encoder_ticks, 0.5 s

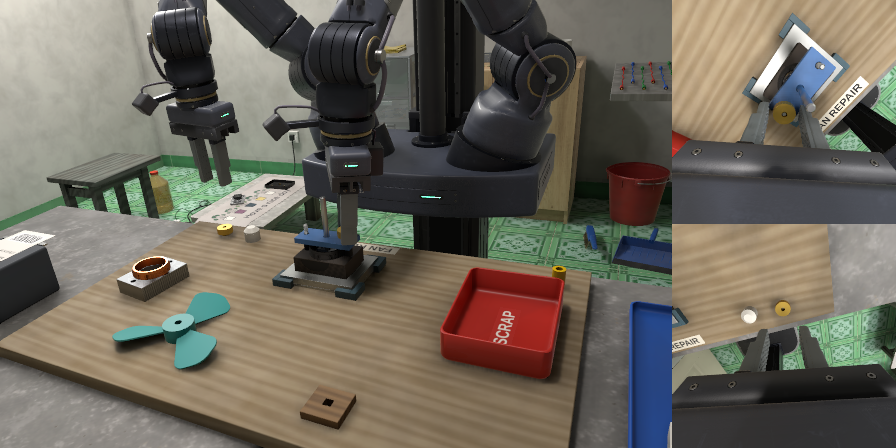R joints 39 25 48 114 -43 64 -137, 385 -241 124, -7 0 -100, -18 -98 1, 35. L joints -53 50 -44 97 24 50 124, 458 32 94, 0 -8 -100, -85 -52 4, 36. Torso joints 541. Base. Camera 1042 335 386, -80 -44 -40, -44 89 -9
2490,2330,2594,3341,1561,2777,490,35,1441,2622,1543,3155,2318,2616,3463,36,541,0,0,2048

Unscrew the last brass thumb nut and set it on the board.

2491,2330,2594,3342,1562,2777,490,35,1511,2560,1661,3152,2180,2609,3069,36,541,0,0,2048
